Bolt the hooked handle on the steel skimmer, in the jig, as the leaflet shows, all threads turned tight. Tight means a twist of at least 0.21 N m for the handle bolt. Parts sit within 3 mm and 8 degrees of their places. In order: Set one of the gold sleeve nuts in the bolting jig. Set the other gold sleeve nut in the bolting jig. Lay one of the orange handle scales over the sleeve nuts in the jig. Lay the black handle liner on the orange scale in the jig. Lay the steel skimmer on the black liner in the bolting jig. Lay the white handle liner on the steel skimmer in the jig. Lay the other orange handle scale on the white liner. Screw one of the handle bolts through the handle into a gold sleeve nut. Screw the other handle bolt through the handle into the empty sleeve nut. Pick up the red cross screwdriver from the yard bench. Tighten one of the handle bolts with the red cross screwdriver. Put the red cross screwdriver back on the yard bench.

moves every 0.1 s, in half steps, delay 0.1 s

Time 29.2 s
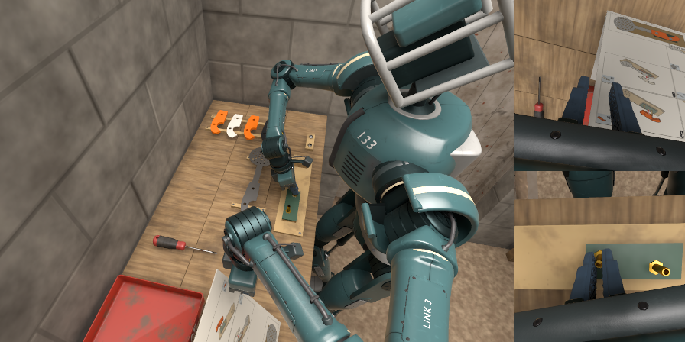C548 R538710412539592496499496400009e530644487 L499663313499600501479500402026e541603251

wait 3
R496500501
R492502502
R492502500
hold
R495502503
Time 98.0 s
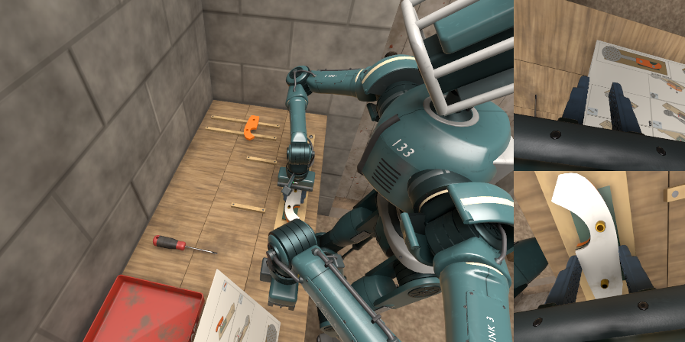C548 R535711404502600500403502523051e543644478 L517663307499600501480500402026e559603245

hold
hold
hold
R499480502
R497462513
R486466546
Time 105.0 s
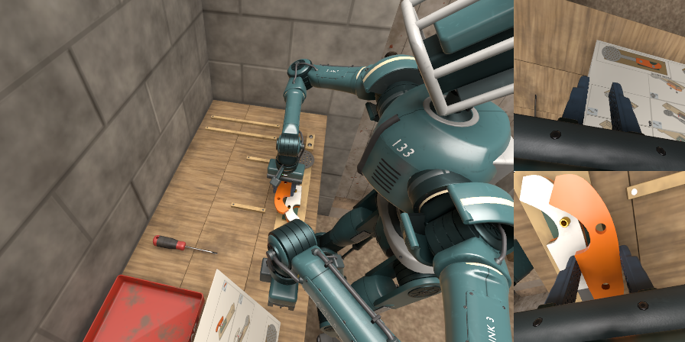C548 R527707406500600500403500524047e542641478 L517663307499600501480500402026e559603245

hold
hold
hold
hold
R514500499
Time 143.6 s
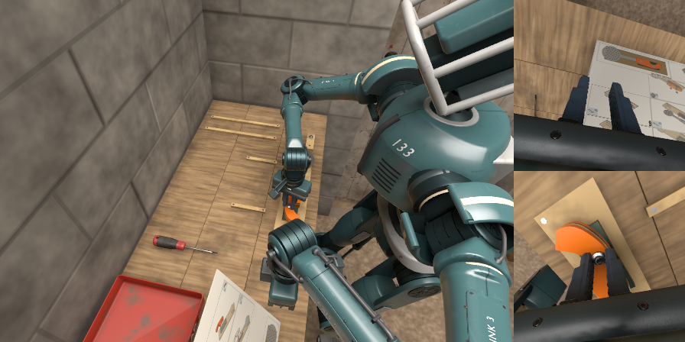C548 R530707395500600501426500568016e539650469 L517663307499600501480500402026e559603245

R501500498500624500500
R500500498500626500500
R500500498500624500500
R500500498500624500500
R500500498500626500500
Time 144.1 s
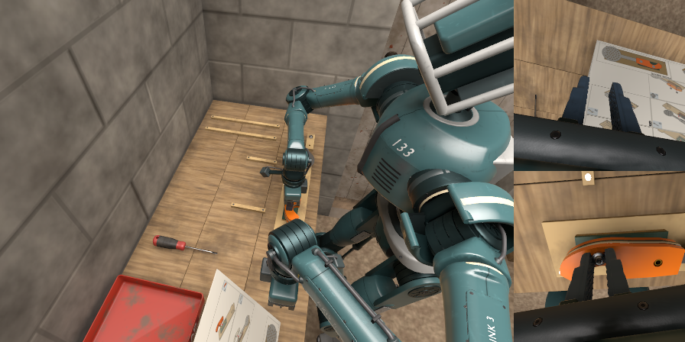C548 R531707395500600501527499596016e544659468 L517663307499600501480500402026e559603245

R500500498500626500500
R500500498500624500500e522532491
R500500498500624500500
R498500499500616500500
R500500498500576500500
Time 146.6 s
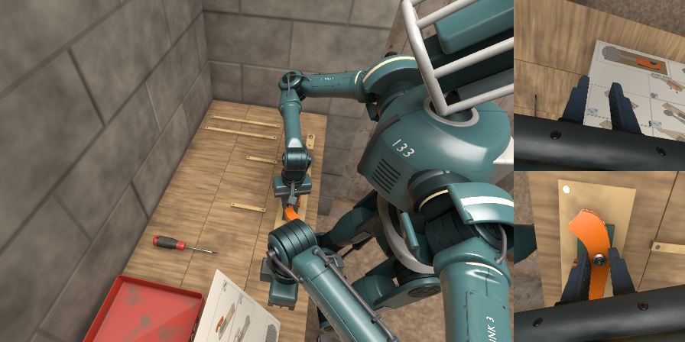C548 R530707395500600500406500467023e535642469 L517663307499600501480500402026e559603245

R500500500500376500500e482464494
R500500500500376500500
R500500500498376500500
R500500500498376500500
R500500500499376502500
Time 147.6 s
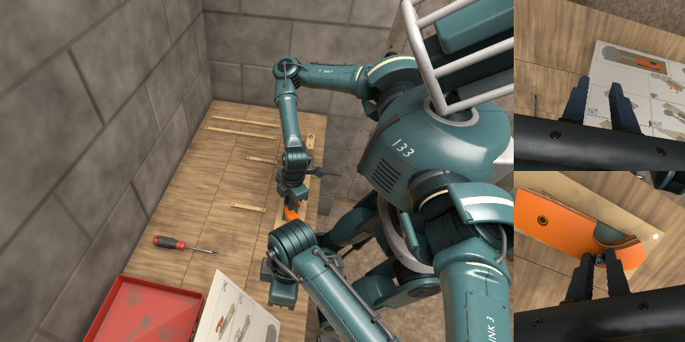C548 R530707395500600500532500405016e530632467 L517663307499600501480500402026e559603245

R500500500502624500500e510524506
R500500500500626500494
R500500500500624500500
R500500500500624498500
R502500500501624498500
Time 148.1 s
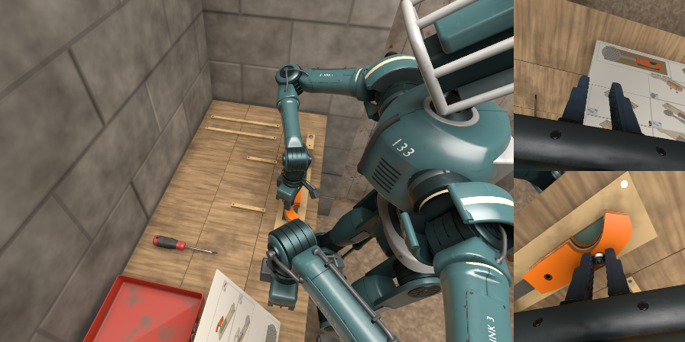C548 R530707395500600500429500429016e534639469 L517663307499600501480500402026e559603245

R502500500502626500500
R500500498502624500500
R500500500500624498500e513524503
R500500500500624498500
R500500500500624500500
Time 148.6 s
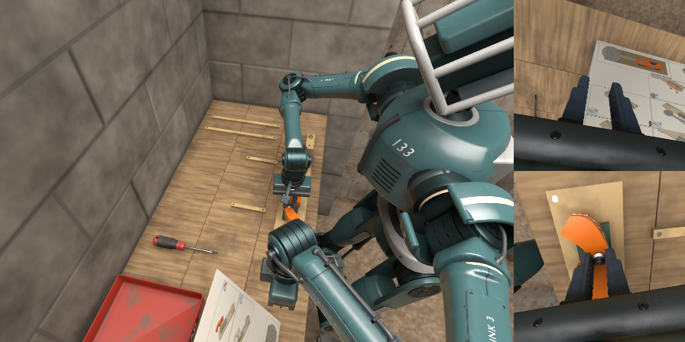C548 R530707395500600500405500532016e537646470 L517663307499600501480500402026e559603245

R502500500502624500500
R500500498500624500500
R500500498500626498500
R500500498500624498500
R500500498500624500500
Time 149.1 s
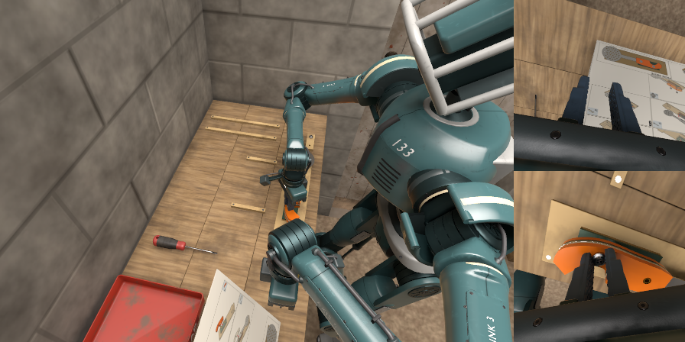C548 R530707395500600501487500599016e542655469 L517663307499600501480500402026e559603245

R500500500500624500500
R500500500500624500500
R500500498500624498500e521532493
R500500498500624498500
R500500498500626500500
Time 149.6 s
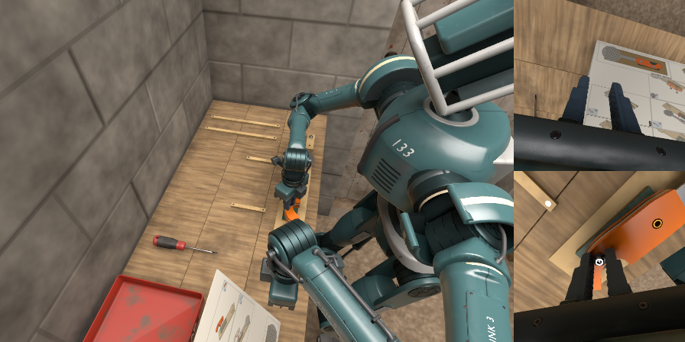C548 R531707395500600500583500556016e548664467 L517663307499600501480500402026e559603245

R500500500500616500500
R500500500500576500500
hold
hold
hold
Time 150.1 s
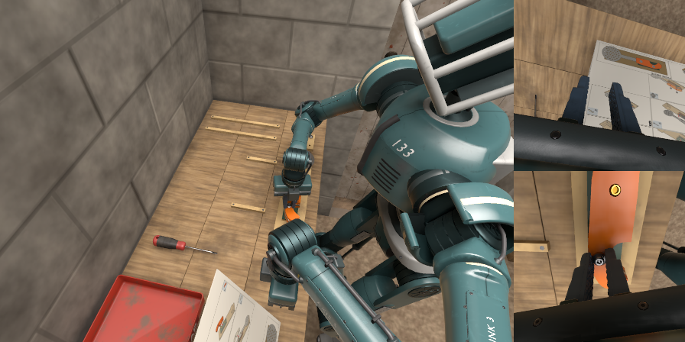C548 R531707395500600500600500504016e552669465 L517663307499600501480500402026e559603245

R500500498500452500510
R500500498500402500507
R500500500500376500500
R500500500498376500500
R500500500498376500500
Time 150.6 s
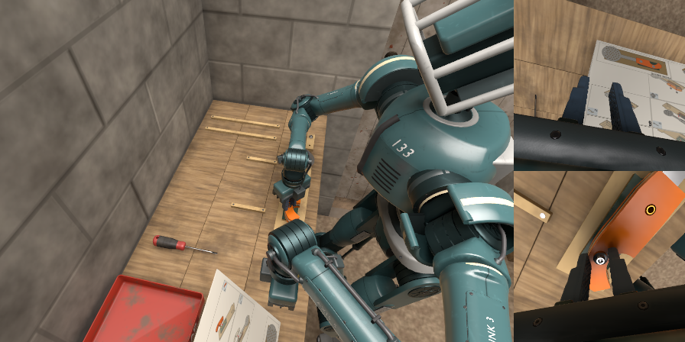C548 R530707395500600500569500573023e547663468 L517663307499600501480500402026e559603245

R502500501500376500500
R500500500500376500500
R500500500498376500500e477460506
R500500500498376500500
R500500500498376500500
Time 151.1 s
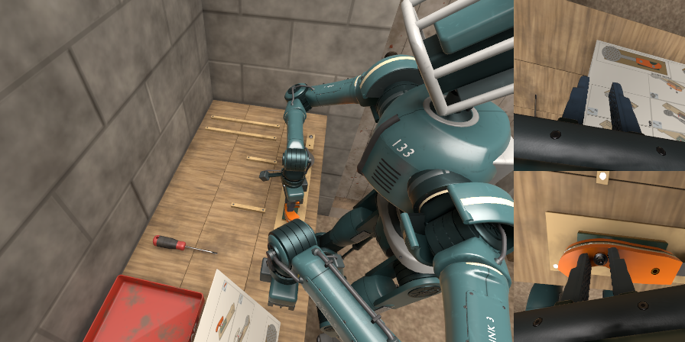C548 R530707395500600500466500594023e541653469 L517663307499600501480500402026e559603245

R500500500498374500500
R500500500498376500500
R500500500498376500500
R500500500499376502500
R500500500499376502500
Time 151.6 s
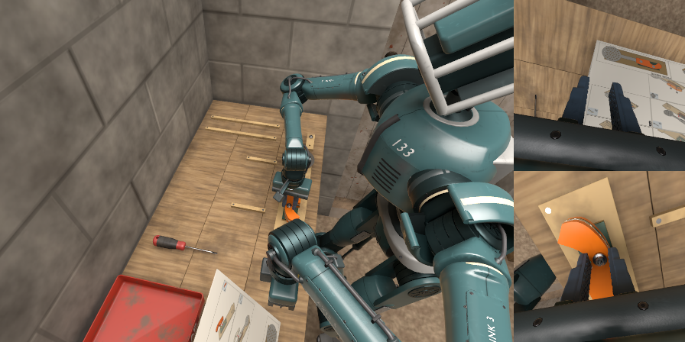C548 R530707395500600500401500511023e537645470 L517663307499600501480500402026e559603245

R500500500500376500500
R500500500500376500500e482464494
R500500500498376500500
R502500500498376500500
R500500500498376500500
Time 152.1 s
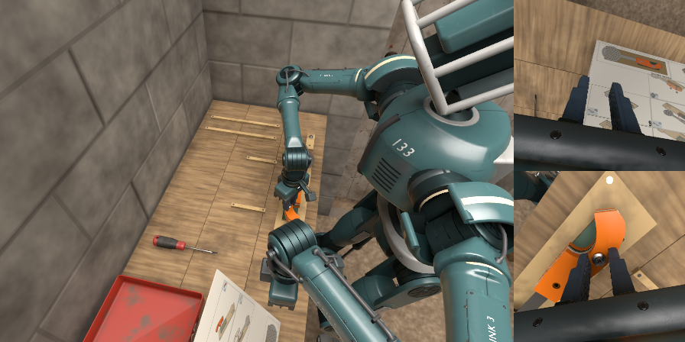C548 R531707395500600500446500416023e533637469 L517663307499600501480500402026e559603245

R500500500498376500500
R500500500498374500500
R500500500500376500500
R498500499500392502488
R498500499500474500500
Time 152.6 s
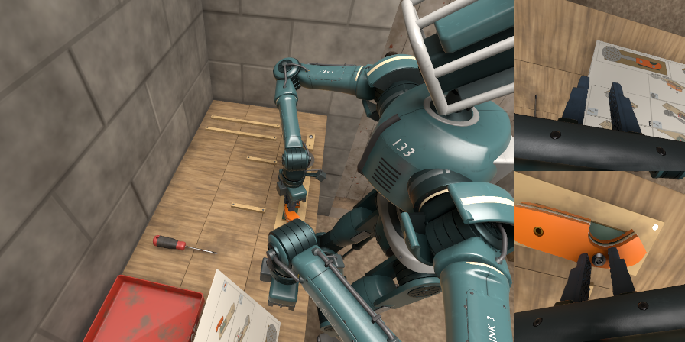C548 R530707395500600500548500412019e530630466 L517663307499600501480500402026e559603245

R500500500500564500500
R502500500500614500500e510524508
R502500500500624500500
R502500500501626498494
R502500500500624498500
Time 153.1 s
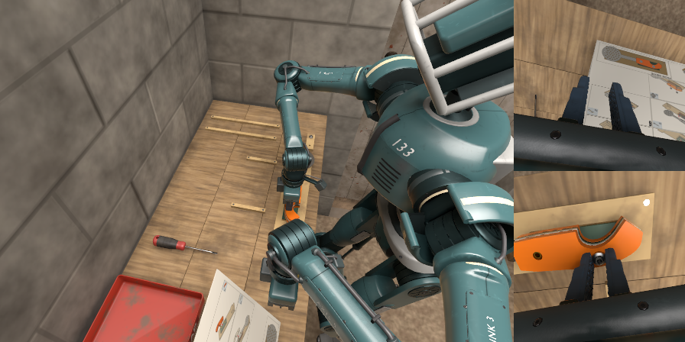C548 R530707395500600501466500406016e532636468 L517663307499600501480500402026e559603245

R502500500500626498500
R500500500500624498500
R500500498501626498500e511526502
R501500498501624498500
R502500500502624500500
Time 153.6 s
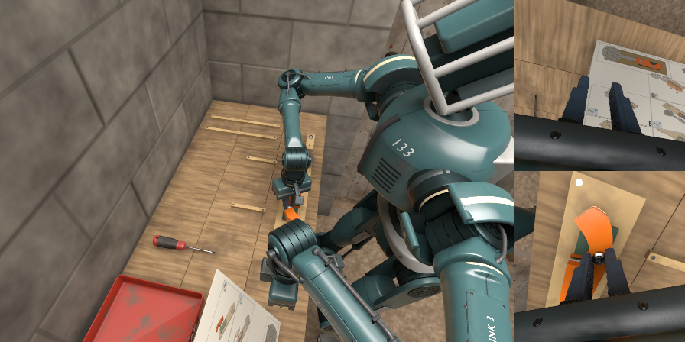C548 R530707395500600501401500488016e535643469 L517663307499600501480500402026e559603245

R502500500500626500500
R500500500500626498500
R500500500500626498500
R500500500500624498500
R501500498500624500500
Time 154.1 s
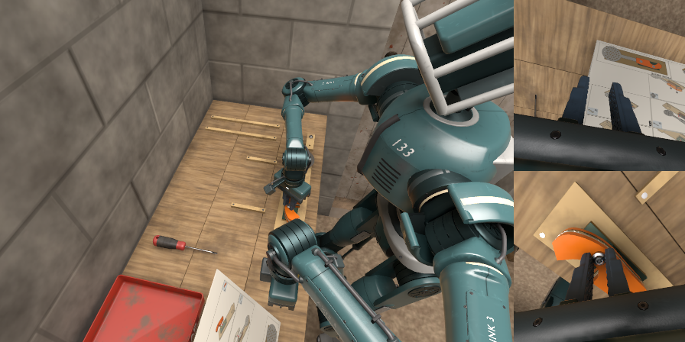C548 R530707395500600500446500584016e540652470 L517663307499600501480500402026e559603245

R500500498501624498500e516528496
R500500498500624498500
R500500498500624500500
R500500498500624500500
R500500498500624498500
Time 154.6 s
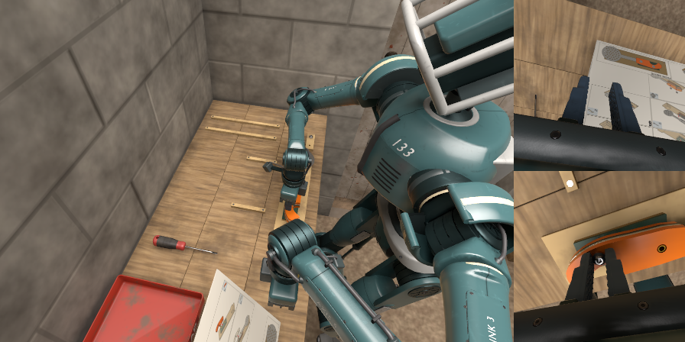C548 R531707395500600501551500586016e546660468 L517663307499600501480500402026e559603245

R500500498500624498500
R500500500500624500500
R500500500500616500500
R500500500500574500500
R500500500500530500500
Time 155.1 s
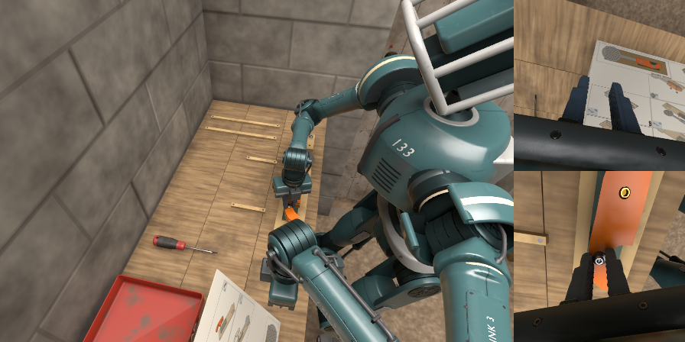C548 R531707395500600500600500506016e552669465 L517663307499600501480500402026e559603245

hold
R500500500500500498500
hold
hold
R500500500500450500510e481480509
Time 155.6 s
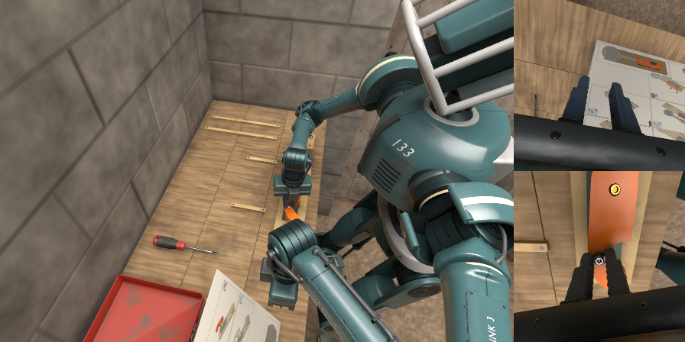C548 R531707395500600500600500504016e552669465 L517663307499600501480500402026e559603245

R500500500500402500507
R500500500500378500500
R502500500500376500500
R500500500498376500500
R500500500498376500500
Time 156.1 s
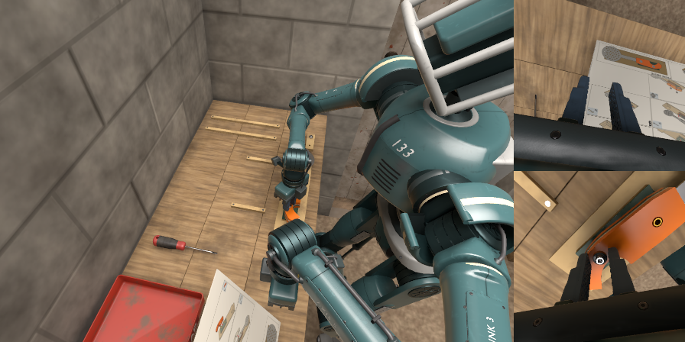C548 R531707395500600500551500586023e545660468 L517663307499600501480500402026e559603245

R500500500498376500500
R500500500498376500500
R500500500500376500500e478464503
R500500500499376502500
R500500500498376500500
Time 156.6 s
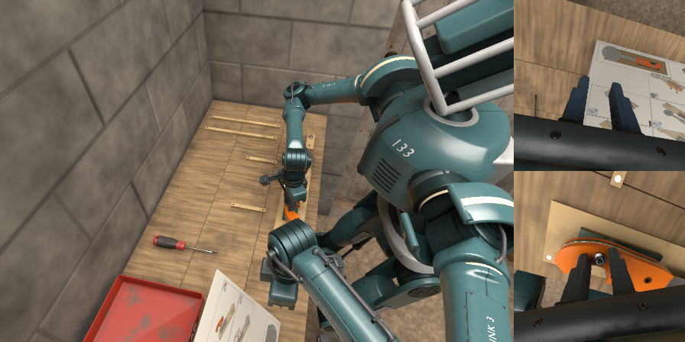C548 R530707395500600500446500584023e540651469 L517663307499600501480500402026e559603245

R500500500498376500500
R500500500498374500500
R500500500498376500500e481464498
R500500500498376500500
R500500498498378500500
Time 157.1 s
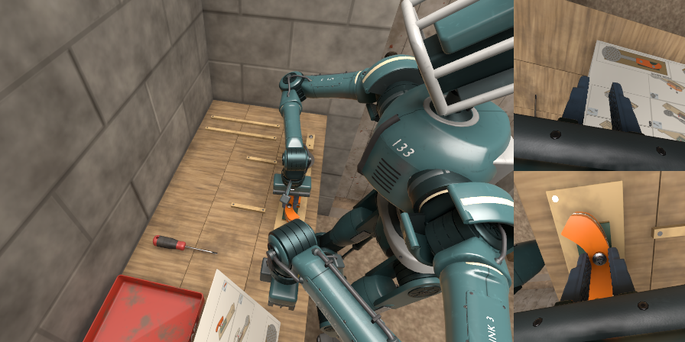C548 R530707395500600500401500489023e535643469 L517663307499600501480500402026e559603245

R502500500498376500500
R500500500499376502500
R500498500499374502500
R500498500500376500500
R500500500500376500500
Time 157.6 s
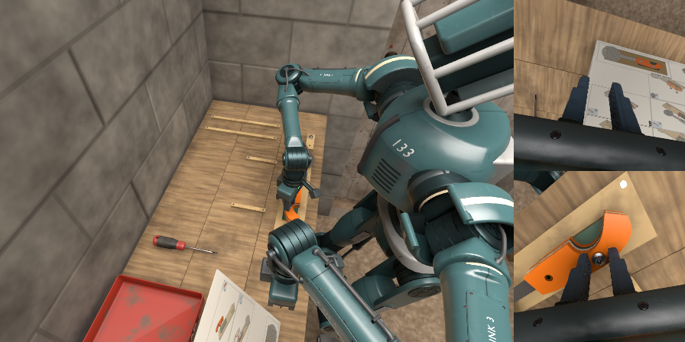C548 R530707395500600500465500406023e532636468 L517663307499600501480500402026e559603245

R500500498498376500500e485464489
R500500500498376500500
R500500500500392500488
R500500500500472500500
R500500500500564500500
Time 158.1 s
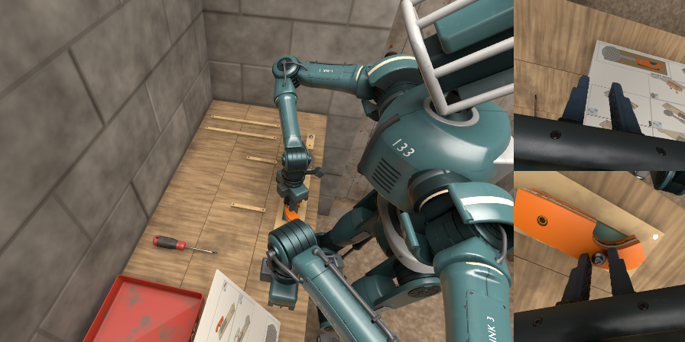C548 R530707395500600500547500412016e529629466 L517663307499600501480500402026e559603245

R500500500500614500500
R500500500502624500500
R500500500502624500494
R500500500502624500500
R500500500500624500500
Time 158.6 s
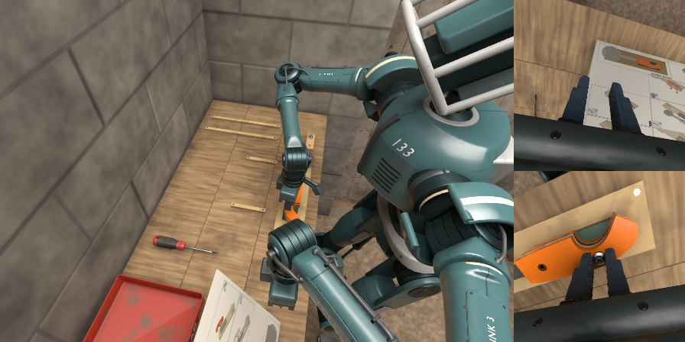C548 R530707395500600501446500416016e533637468 L517663307499600501480500402026e559603245

R500500498500624498500
R501500498500626498500e513528503
R500500498502626500500
R500500498502624500500
R500500498500624500500
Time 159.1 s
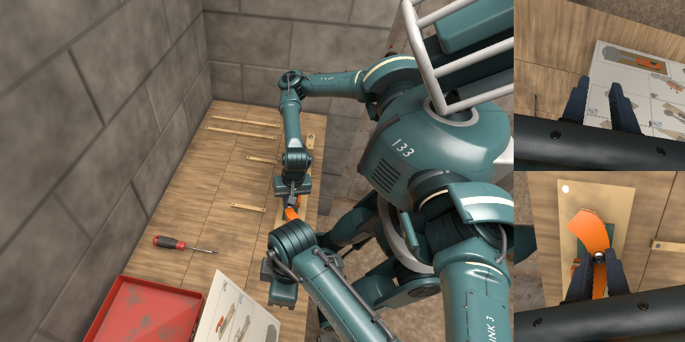C548 R530707395500600501401500511016e536645469 L517663307499600501480500402026e559603245

R500500498500624500500
R500500498500626498500
R500500498500624498500e516526500
R500500498500624500500
R500500498502624500500
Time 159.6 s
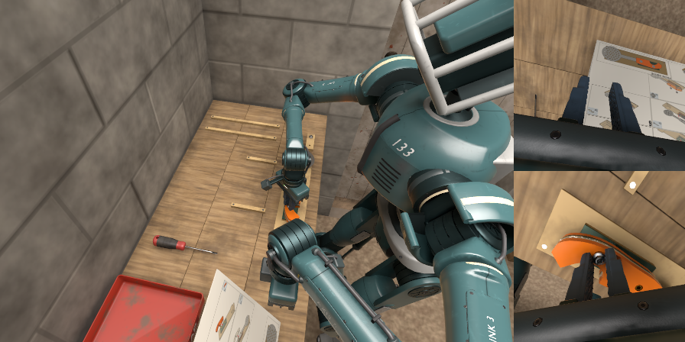C548 R530707395500600500466500594016e541652470 L517663307499600501480500402026e559603245

R500500498502624500500
R501500498500624500500
R501500498500624500500
R501500498500624500500
R500500498500626500500
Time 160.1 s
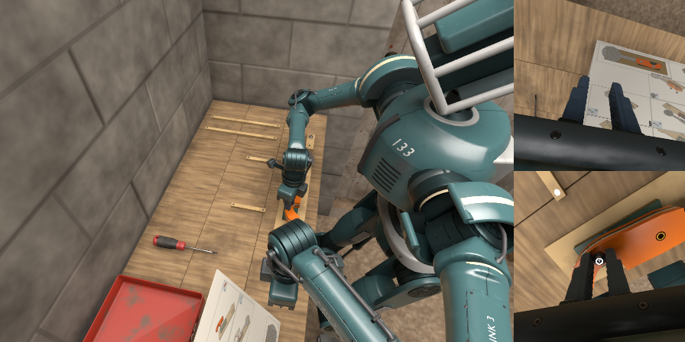C548 R531707395500600501568499573016e547662468 L517663307499600501480500402026e559603245

R500500498500626500500e524534490
R500500498500618500510
R498500500500576500500
R498500500500532500500
R500500500
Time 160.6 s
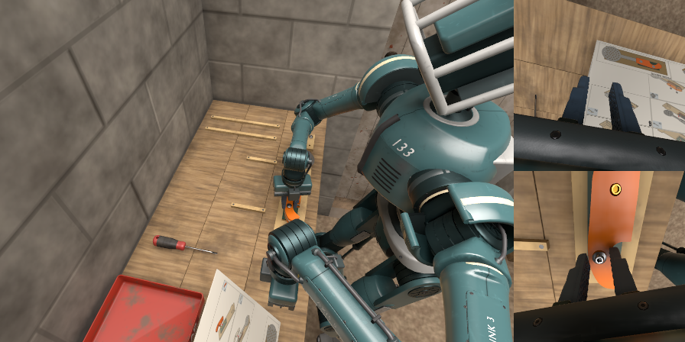C548 R530707395500600500600500503026e552668466 L517663307499600501480500402026e559603245

hold
hold
hold
R502482510
R506466523500496500500
R514472556500482500500
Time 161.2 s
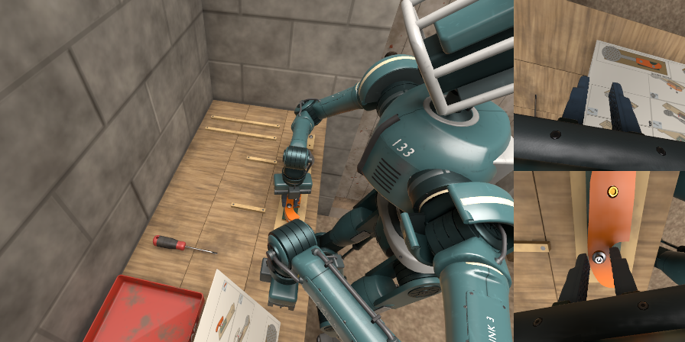C548 R531704397500600500600500504026e551667467 L517663307499600501480500402026e559603245

R523492589500464500500
R530504606500442500500
R530504608500426500500
R532504608500416500500
R534504607500414500503
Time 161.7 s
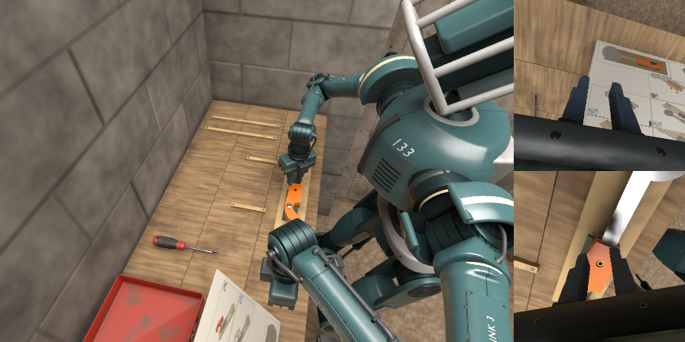C548 R538703423500600500584500554026e567651492 L517663307499600501480501402026e559603245

R534504609500414500500
R534504609500414500500
R534504607500414500500
R536504607500414500500
R536504607500416502500
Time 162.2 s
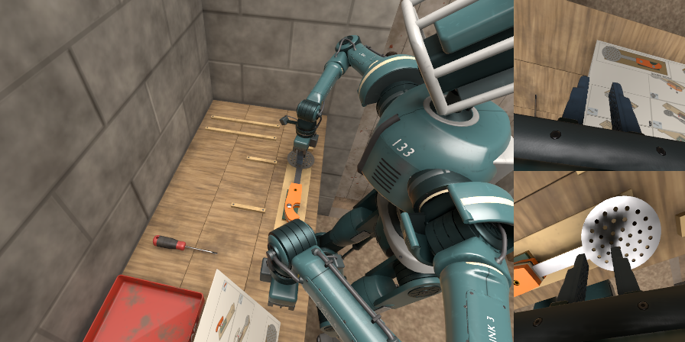C548 R547704450500600500524500597029e591625506 L517663307499600501480501402026e559603245

R538506608500414502500
R538506608500414500500
R538504606500414500500e554416487
R537504602500414502500e545430483
R535504594500416502500e535442483
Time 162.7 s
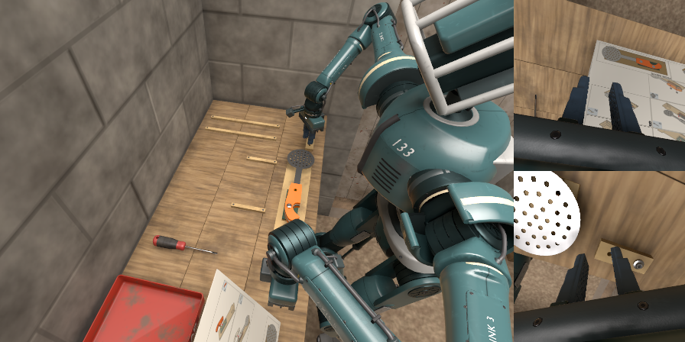C548 R557706478500600500451500587029e607601504 L517663307499600501480501402026e559603245

R530502573500430500500
R520502551500448500500
R508500527500472500500
R504500509
R500500500500498500500
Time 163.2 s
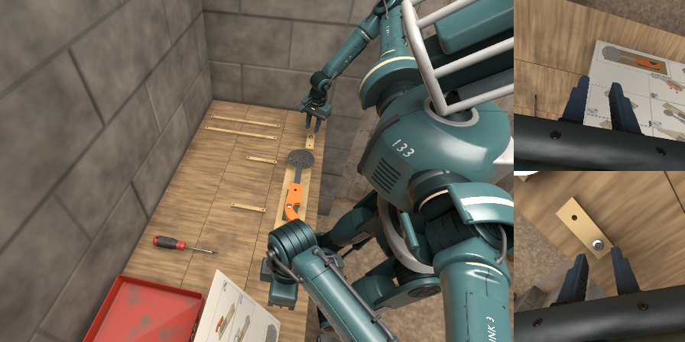C548 R562706490500600500422500562029e610595502 L517663307499600501480500402026e559603245

hold
hold
R501518498500500500497
R503534497
R505544497
R504540499
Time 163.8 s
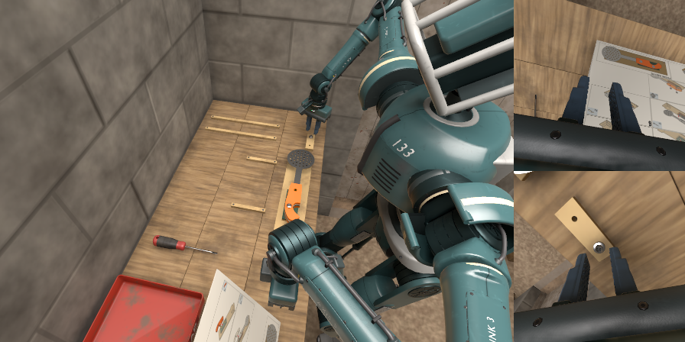C548 R562711489500600500421500562026e608598503 L517663307499600501480500402026e559603245

R502530500
R500518500
R500508500
hold
R500502500500500500483
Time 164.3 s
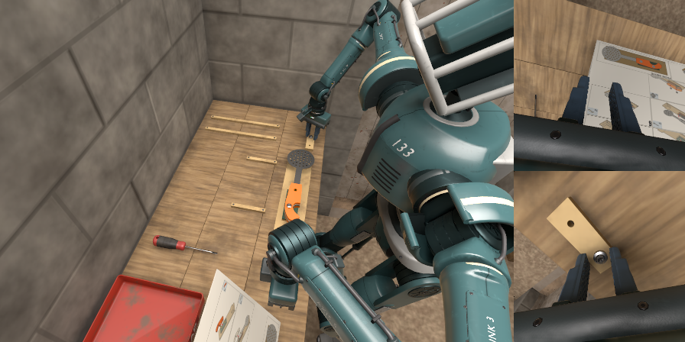C548 R563716489500600500421500562026e606602504 L517663307499600501480500402026e559603245

hold
hold
hold
hold
hold
R502480500
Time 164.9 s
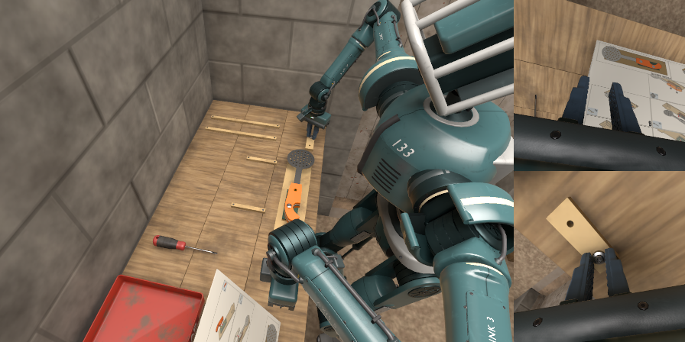C548 R562716489500600500421500562016e606602504 L517663307499600501480500402026e559603245

R500456498500496500500
R493432487500480500500
R485424471500460500500
R470442445500434500500
R459470423500414500500
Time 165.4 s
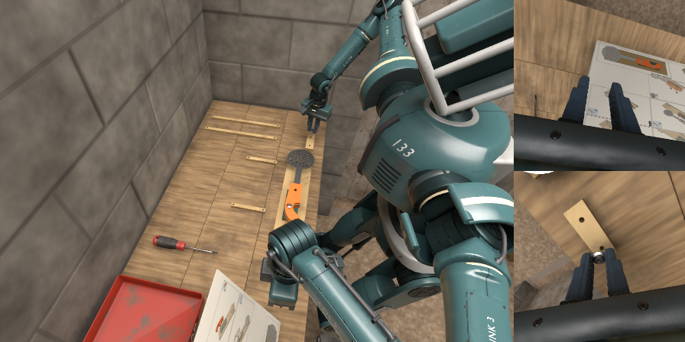C548 R561702485500600500411500545016e610594502 L517663307499600501480500402026e559603245

R456492410500404500500
R457500405500402500500
R458502403498404500500
R460502403498404500500
R464502402498402500500
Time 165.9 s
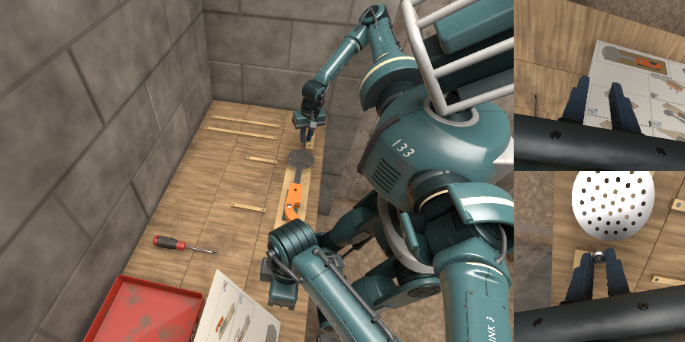C548 R549700461500600500407500462016e597615507 L517663307499600501480500402026e559603245

R466502401500404502500e427620489
R470502400500404502500
R474502399500402500500
R480502398498402500500
R480502398498404500500
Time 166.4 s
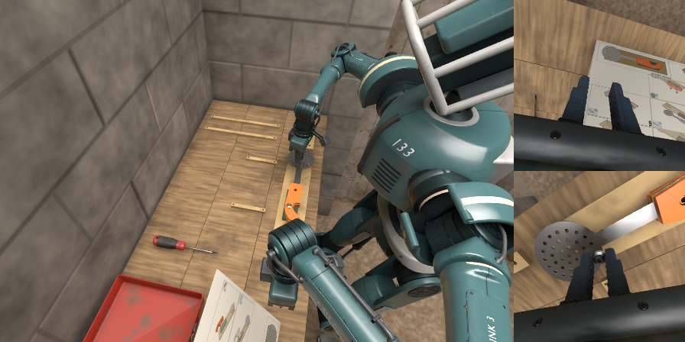C548 R541701435500600500469500405016e577644499 L517663307499600501480500402026e559603245

R483502403500404500500
R486502409500406500500
R491500430498422500500
R495500454498444500500
R497500478498470500500
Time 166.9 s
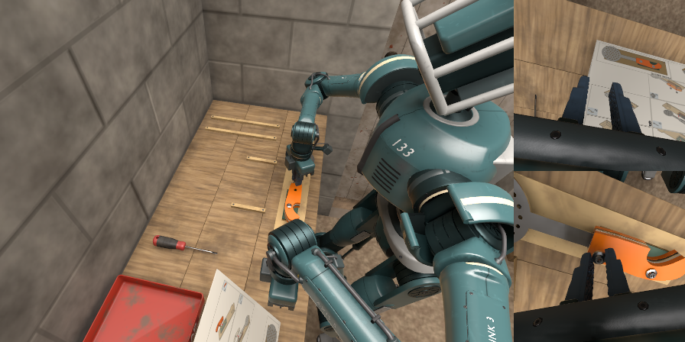C548 R538701413500600500545500411016e558655484 L517663307499600501480500402026e559603245

R498500492500490500500
R500500498500498500500
hold
hold
R500504502
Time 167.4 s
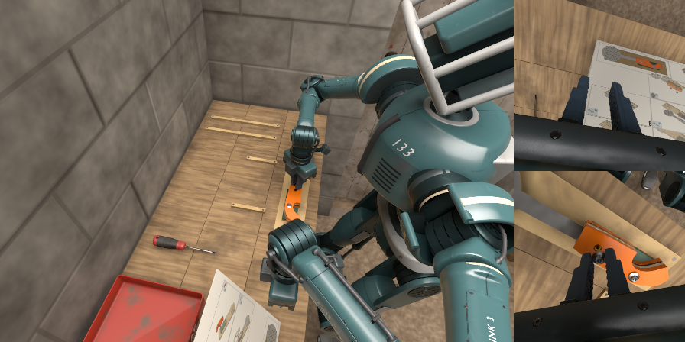C548 R537701411500600500553500415016e557656483 L517663307499600501480500402026e559603245

R500508502
R500512502
R500514500
R500514500
R500512500
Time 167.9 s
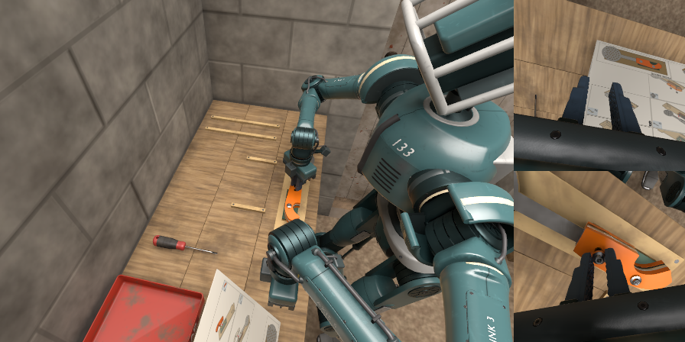C548 R537704412500600500553500415016e558656484 L517663307499600501480500402026e559603245

R500510500
R500508500
R500508500
R500506500
R500504500
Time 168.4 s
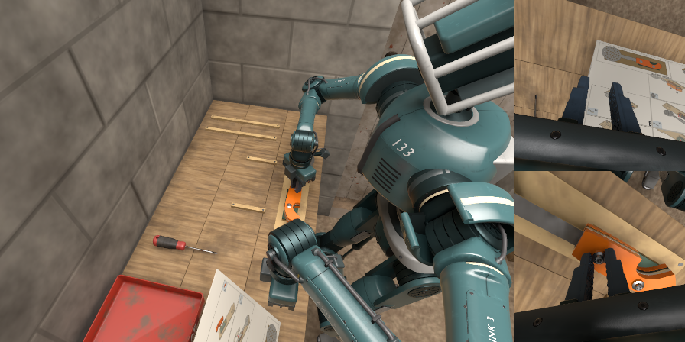C548 R537706412500600500553500415016e559657484 L517663307499600501480500402026e559603245

hold
hold
R500500500500548500504
R500500500500596500500
R500500500500620500500
